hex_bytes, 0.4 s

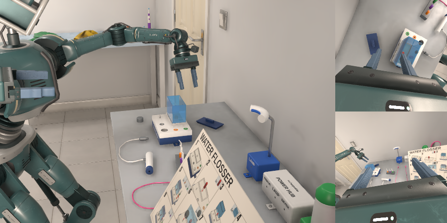R -298 288 841, 91 13 40, 40 4 -91, 110. L 81 512 1441, 18 90 -40, -91 0 -41, 53. Base. Camera 696, -1 40 92, 100 1 0

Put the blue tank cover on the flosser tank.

8008008008008008000006EA525B779928064D48FB800800800
